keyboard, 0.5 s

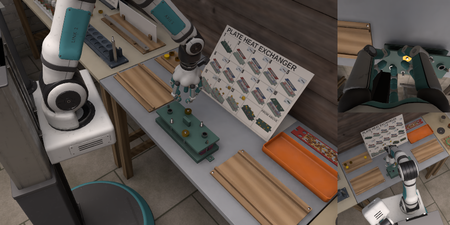R 76 759 847, -2 100 9, -21 8 -97, 39, tips 0 -27 146, 26 -8 146, 16 22 147, -16 22 146, -26 -9 146. Base. Camera 886, 1 71 70, 100 -2 0

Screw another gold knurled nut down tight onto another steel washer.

> r1 w82 k1 q20 l1 x1
